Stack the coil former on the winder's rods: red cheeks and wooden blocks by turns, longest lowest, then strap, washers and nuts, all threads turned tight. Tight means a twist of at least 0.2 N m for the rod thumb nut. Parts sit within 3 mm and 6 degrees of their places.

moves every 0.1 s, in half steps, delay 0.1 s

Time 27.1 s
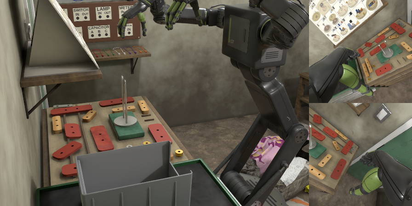C524 R478580624500600501406500466083t515498624i521596626m504595625r488595622l472596607e511569696 L527552538499600500594500534096t515512623i521394624m504394625r487393622l472396602e606545512

R534542587t501520501i500489501m500496500
R534540585500498500500t500507500i500498500m500498500
R531538576t500495499i500502500m500499500
R524530560i500505499m500501500
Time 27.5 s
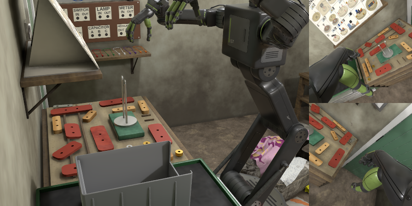C524 R486591644500600500406500466069t515508625i521591626m504592625r488594622l473595607e518576720 L527552538499600500594501534096t515512623i521394624m504394625r487393622l472396602e606545512

R516520544500500500500
R510510525
hold
hold
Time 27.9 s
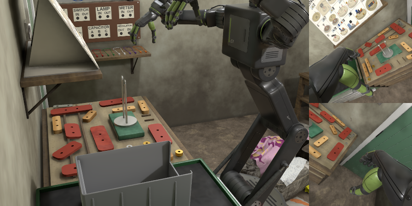C524 R488594650500600500406500466078t515500624i521593625m504593625r488594622l473595607e521578727 L527552538499600500594501534096t515512623i521394624m504394625r487393622l472396602e606545512

hold
hold
hold
R506496503
hold
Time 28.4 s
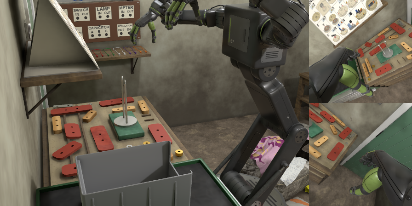C524 R488594650500600500406500466078t515500624i521593625m504593625r488594622l473595607e521577727 L527552538499600500594500534096t515512623i521394624m504394625r487393622l472396602e606545512

R501496501
hold
hold
hold
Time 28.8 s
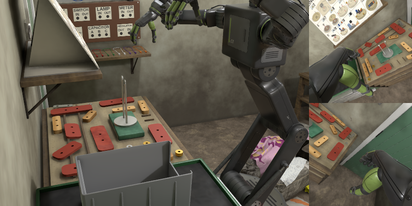C524 R488593650500600500406500466078t515500624i521593625m504593625r488594622l473595607e521577727 L527552538499600500594501534096t515512623i521394624m504394625r487393622l472396602e606545512

R506498500499500499500
R507500495496500496500
R511504491491500492500
R516506482487502488500e502504507
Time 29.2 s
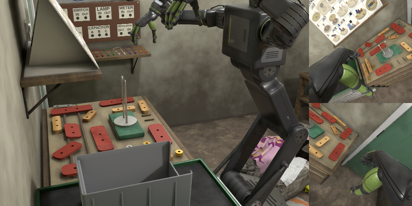C524 R489594649503600497406502466078t515500624i521593625m504593625r488594622l473595607e521578727 L527552538499600500594501534096t515512623i521394624m504394625r487393622l472396602e606545512

R523508478481504483500e503502506
R528508472476504479500e503504503
R534508466472506472500e503504503
R539508463469508466500e505508507
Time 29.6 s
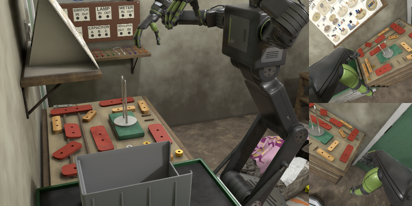C524 R495596642519596480406511468078t515500624i521593625m504593625r488594622l473595607e522578728 L527552538499600500594501534096t515512623i521394624m504394625r487393622l472396602e606545512

R545502459465510461500e504506504
R547496457462514452500e506504508
R549488455459518444500e508506510
R550478454457522437500e508508510
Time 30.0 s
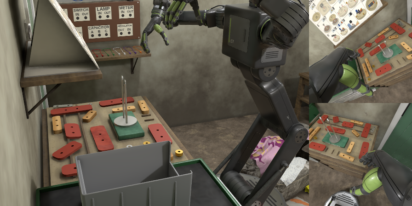C524 R506595631545575452411535471078t515500624i521593625m504593625r488594622l473595607e523580730 L527552538499600500594500534096t515512623i521394624m504394625r487393622l472396602e606545512

R549466455458524430500e506508508
R542456460459528423500e508510510
R529446465459532414500e509510511
R515438468458536406500e511508512
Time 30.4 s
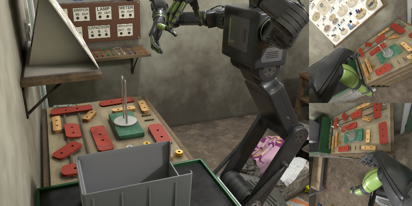C524 R515584620561524424436571471078t515500624i521593625m504593625r488594622l473595607e525581732 L527552538499600500594501534096t515512623i521394624m504394625r487393622l472396602e606545512

R497434476461538397500e511508512
R477430484463538391500e509504511
R459434492464540384500e511508512
R443438500463540380500e512510514
